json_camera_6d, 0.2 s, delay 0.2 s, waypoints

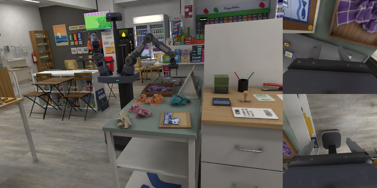R -430 -275 1988, 7 95 29, -95 -2 32, 110. L 353 -210 2168, 8 96 28, -99 5 9, 57. Base. Camera 576, -8 -96 -28
{"right": {"position": [-0.430, -0.275, 1.988], "rotation": [-0.316, 0.296, -0.901, -0.946, -0.023, 0.324], "gripper": 0.110}, "left": {"position": [0.353, -0.210, 2.168], "rotation": [-0.074, 0.287, -0.955, -0.994, 0.053, 0.093], "gripper": 0.057}, "base": [0.000, 0.000, 0.000]}

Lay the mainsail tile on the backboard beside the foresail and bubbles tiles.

{"right": {"position": [-0.430, -0.276, 1.987], "rotation": [-0.316, 0.295, -0.902, -0.946, -0.022, 0.324], "gripper": 0.110}, "left": {"position": [0.364, -0.224, 2.248], "rotation": [0.426, 0.227, -0.876, -0.901, 0.189, -0.389], "gripper": 0.057}, "base": [0.000, 0.000, 0.000]}
